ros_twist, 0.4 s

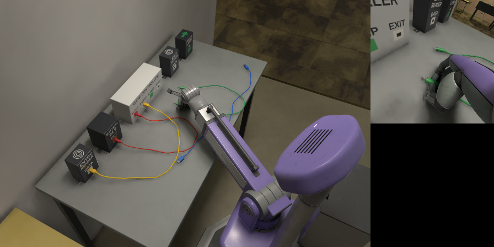R 606 -313 -5, 31 16 -94, 23 -97 -9, 0, tips 18 36 103, 19 57 103, 7 34 83, -9 30 75, -17 31 67. Base. Camera 38 642 1156, 32 -57 -76, -87 -49 0

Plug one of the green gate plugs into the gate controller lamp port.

twist: {linear: {x: 0.001, y: 0.001, z: 0.014}, angular: {x: 0.00, y: 0.00, z: 0.00}}
gripper: {position: 0.000}
thumb: {thumb_x: 0.000, thumb_y: -0.003, thumb_z: 0.002}
index: {index_x: -0.002, index_y: 0.005, index_z: 0.004}
middle: {middle_x: 0.000, middle_y: -0.005, middle_z: -0.014}
ring: {ring_x: 0.001, ring_y: -0.003, ring_z: -0.012}
little: {little_x: 0.001, little_y: -0.002, little_z: -0.013}
cmd_vel: {linear: {x: 0.000, y: 0.000}, angular: {z: 0.000}}
